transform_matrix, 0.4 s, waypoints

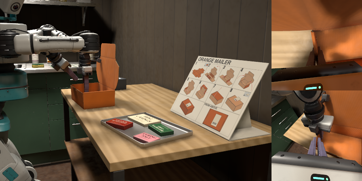R 412 52 950, 66 33 -67, 19 -94 -28, 8. L 484 66 846, 1 0 -100, -11 -99 0, 9. Base. Camera -113 -1413 1169, 53 83 -19, 84 -54 0
right matrix: 0.729 0.187 0.658 0.412 -0.061 -0.941 0.334 0.052 0.681 -0.284 -0.675 0.950; gripper: 0.008
left matrix: 0.994 -0.111 0.006 0.484 -0.111 -0.994 0.004 0.066 0.006 -0.005 -1.000 0.846; gripper: 0.009
base: 0.000 0.000 0.000

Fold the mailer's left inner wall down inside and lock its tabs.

right matrix: 0.676 0.222 0.702 0.416 -0.072 -0.929 0.363 0.063 0.733 -0.296 -0.612 0.915; gripper: 0.005
left matrix: 0.994 -0.111 0.008 0.484 -0.111 -0.994 -0.003 0.066 0.008 0.002 -1.000 0.846; gripper: 0.008
